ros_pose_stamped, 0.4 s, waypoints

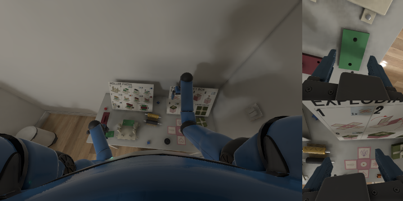R 554 -263 255, 0 0 -100, 0 -100 0, 94. L 350 378 39, 0 0 -100, -100 -2 0, 70. Base. Camera 100 -4 957, 53 -3 -85, -6 -100 0
right_pose: {position: {x: 0.5539, y: -0.2628, z: 0.2554}, orientation: {x: 1.000, y: 0.000, z: 0.000, w: 0.000}}
right_gripper: {position: 0.0940}
left_pose: {position: {x: 0.3498, y: 0.3781, z: 0.0386}, orientation: {x: 0.713, y: -0.701, z: -0.001, w: 0.003}}
left_gripper: {position: 0.0698}
base: {forward: 0.0000, left: 0.0000, turn_left: 0.000}

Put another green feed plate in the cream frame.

right_pose: {position: {x: 0.5537, y: -0.2630, z: 0.2554}, orientation: {x: 1.000, y: 0.000, z: 0.000, w: 0.000}}
left_pose: {position: {x: 0.3508, y: 0.3770, z: 0.0130}, orientation: {x: 0.714, y: -0.700, z: -0.001, w: 0.000}}
base: {forward: 0.0002, left: -0.0001, turn_left: 0.000}
